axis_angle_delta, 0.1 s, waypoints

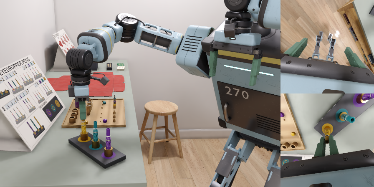R 552 -418 117, -2 0 -100, 53 84 -1, 12. L 363 42 326, 0 0 -100, 0 -100 0, 110. Base. Camera 1083 393 526, -68 -66 -32, -71 71 2

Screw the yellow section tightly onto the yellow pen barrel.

right position: 0.0 -0.1 -0.2; rotation: -0.01 0.00 -1.00 37.6; gripper: 0.8
left position: 0.0 0.0 0.0
base: 0.0 0.0 0.0
